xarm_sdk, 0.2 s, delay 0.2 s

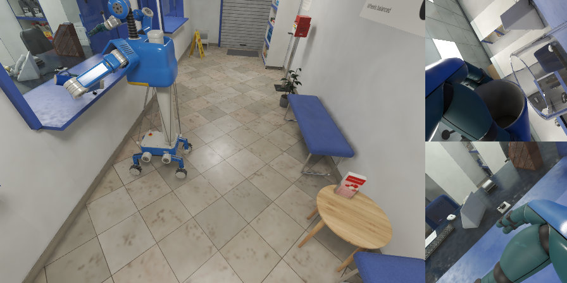R 470 -166 1273, 63 69 -35, 64 -72 -28, 96, tips 15 -12 123, 21 106 124, 4 106 125. L 554 191 1020, 80 61 1, -58 76 -29, 72, tips 16 0 126, 21 -87 126, 4 -88 126. Base. Camera -588 1498 1665, 2 -75 -66, -100 -6 4
right.set_servo_cartesian([469.8, -166.4, 1273.3, -141.6, -63.4, 6.3])
right.set_gripper_position(850)
right.move_thumb(15.0, -12.0, 123.1)
right.move_index(21.2, 105.6, 124.3)
right.move_middle(4.0, 106.3, 125.3)
left.set_servo_cartesian([553.6, 190.8, 1019.7, -87.3, 73.3, -50.1])
left.set_gripper_position(641)
left.move_thumb(15.9, 0.2, 125.5)
left.move_index(21.4, -86.5, 125.6)
left.move_middle(4.5, -87.8, 125.9)
base.move(0.0, 0.0, 0.0)

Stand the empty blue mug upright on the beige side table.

right.set_servo_cartesian([469.5, -166.6, 1273.3, -141.6, -63.5, 6.3])
left.set_servo_cartesian([559.3, 199.9, 1030.5, -124.9, 66.7, -77.5])
left.set_gripper_position(512)
left.move_thumb(15.4, -28.8, 126.5)
left.move_index(20.2, -55.8, 120.4)
left.move_middle(4.4, -71.3, 122.5)
